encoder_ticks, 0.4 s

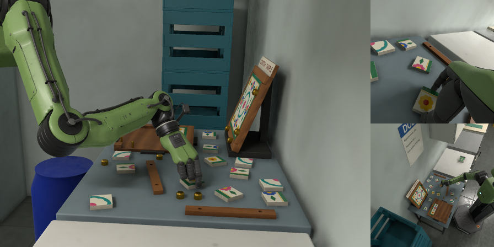R joints -7 38 109 -100 114, 388 -454 856, 25 -4 -97, -23 -97 -2, 30, tips 15 15 124, 16 76 125, 7 44 70, -10 40 62. Torso joints 753. Base. Camera -236 -1161 1283, 62 74 -27, 77 -64 3
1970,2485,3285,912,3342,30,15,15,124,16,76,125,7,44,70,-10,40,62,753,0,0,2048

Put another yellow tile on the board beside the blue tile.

1981,2498,3322,859,3340,15,17,38,120,18,53,120,7,44,66,-10,41,58,753,0,0,2048
